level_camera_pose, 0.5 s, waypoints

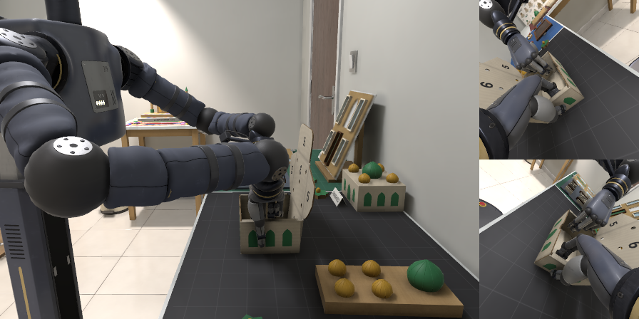R 37 341 689, 4 100 2, 0 -2 100, 15, tips 14 26 125, 22 57 124, 6 57 123, -10 43 53, -22 42 51. L 41 335 839, 2 100 -3, 7 3 100, 3, tips 16 -38 123, 22 -57 123, 7 -56 122, -10 -44 55, -22 -41 51. Base. Camera 378, 0 24 97, 100 2 0
R509585422504600502500498600015t500500500i500500500m500500500r500500500l500500500 L510584460502600497507503600003t500500500i500500500m500500500r500500500l500500500 B500500500

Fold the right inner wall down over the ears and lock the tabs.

R510586422503600502500498600000t503521494r500499503l501500501 L511585460501600497507503600000t504465481i498512495m498512494r500500501l501500499
